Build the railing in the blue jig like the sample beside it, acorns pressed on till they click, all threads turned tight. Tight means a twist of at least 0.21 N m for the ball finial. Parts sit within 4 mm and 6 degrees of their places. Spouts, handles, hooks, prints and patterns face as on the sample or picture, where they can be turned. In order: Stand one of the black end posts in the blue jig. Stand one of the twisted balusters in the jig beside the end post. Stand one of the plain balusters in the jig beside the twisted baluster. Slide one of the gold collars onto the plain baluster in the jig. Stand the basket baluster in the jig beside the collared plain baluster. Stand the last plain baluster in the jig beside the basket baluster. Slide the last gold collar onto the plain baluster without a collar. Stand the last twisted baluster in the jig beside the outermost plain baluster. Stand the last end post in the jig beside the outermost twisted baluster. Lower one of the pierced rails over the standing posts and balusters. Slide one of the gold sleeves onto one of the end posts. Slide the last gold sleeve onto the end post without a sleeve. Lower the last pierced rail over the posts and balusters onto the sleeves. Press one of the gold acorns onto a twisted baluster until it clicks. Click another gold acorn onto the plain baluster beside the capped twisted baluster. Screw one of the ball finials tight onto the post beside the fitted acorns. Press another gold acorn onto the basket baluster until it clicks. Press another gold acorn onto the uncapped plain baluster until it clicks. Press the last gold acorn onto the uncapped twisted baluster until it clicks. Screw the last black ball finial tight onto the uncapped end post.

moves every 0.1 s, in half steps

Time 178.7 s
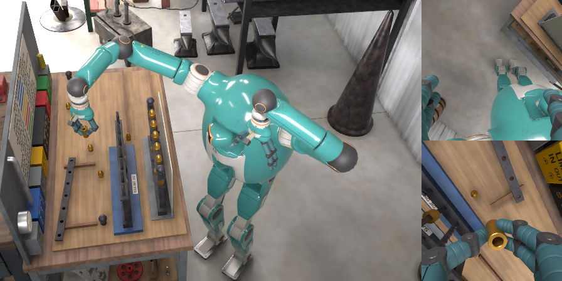C547 R406838570499600504406498533008t500489642i512513645m488515645e435786637 L557793511500600500423500564126t500575645i512426647m488426647e620769488

R559468414500500504500e505474432
R559468414500500504500
R561468414500502504500
R561472414
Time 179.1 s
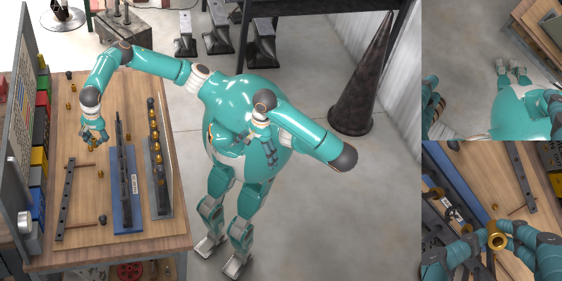C547 R419831551496600505406494533008t500489642i512513645m488515645e436781621 L557793511500600500423500564126t500575645i512426647m488426647e620769488

R561468414500500504500
R561468414502500504500
R561468414502500504500t500531479i500470482e537476413
R561468414500500504500
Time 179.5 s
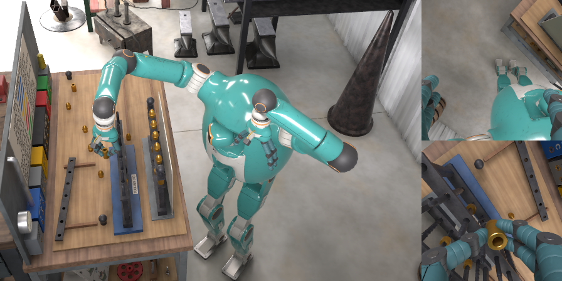C547 R432824532493600506406491533008t500489642i512513645m488515645e442777603 L557793511500600500423500564126t500575645i512426647m488426647e619769488

R561468414500502504500
R561468416500500504500
R556476422500500504500
R545486435500500504500
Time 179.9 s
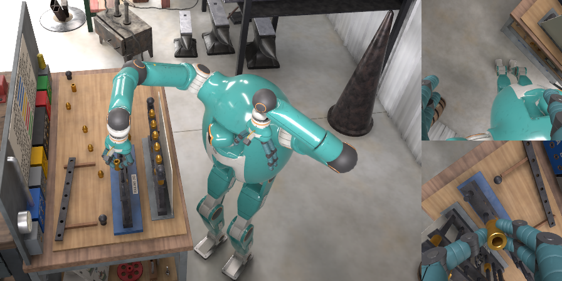C547 R445818514490599506407489534008t500489642i512513645m488514645e454775584 L557793511500600500423500564126t500575645i512426647m488426647e619769488

R534498452
R518506473
R507508490
R500506498m500467479
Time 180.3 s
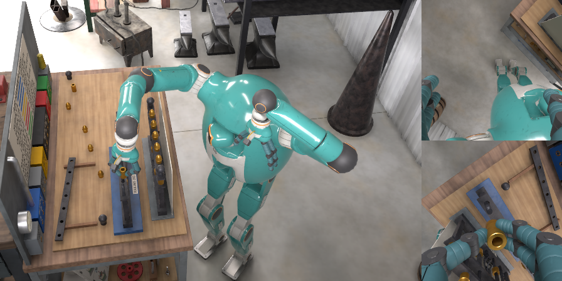C547 R450818507489599506407488534008t500489642i512513645m488514645e459776577 L557793510500600500423500564126t500575645i512426647m488426647e619769488

hold
hold
hold
R496508494
R495514490498500498500
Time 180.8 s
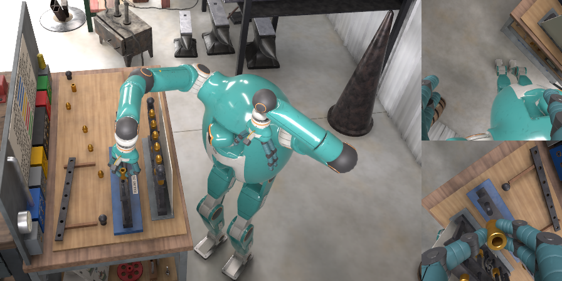C547 R450819507489599506407488534008t500489642i512513645m488514645e459776576 L557793511500600500423500564126t500575645i512426647m488426647e619769488

R495518486
R495516486498500498500
R497514492
R500512498
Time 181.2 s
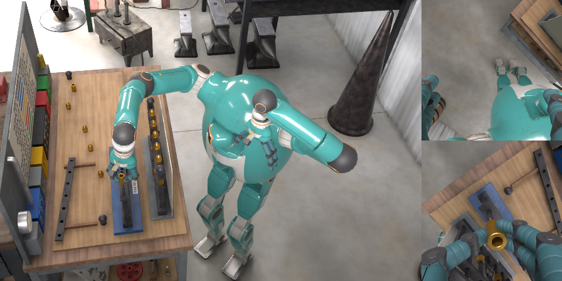C547 R449823504491599505407490534008t500489642i512513645m488514645e459779575 L557793510500600500423500564126t500575645i512426647m488426647e619769488

R500512500
R500516500
R500522500t500531480m500466478
R500528500
